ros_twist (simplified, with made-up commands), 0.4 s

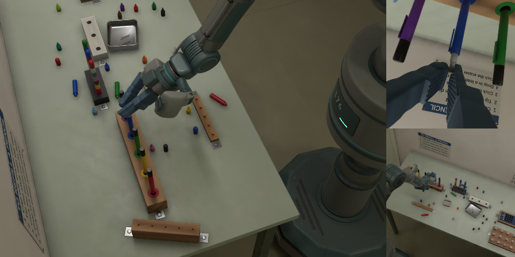R 751 -71 169, 82 9 -56, -9 100 3, 5. Base. Camera 755 701 1217, -13 -54 -83, -97 24 -1

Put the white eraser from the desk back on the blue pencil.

twist: {linear: {x: -0.001, y: 0.000, z: -0.013}, angular: {x: 0.00, y: 0.00, z: 0.00}}
gripper: {position: 0.000}
cmd_vel: {linear: {x: 0.000, y: 0.000}, angular: {z: 0.000}}
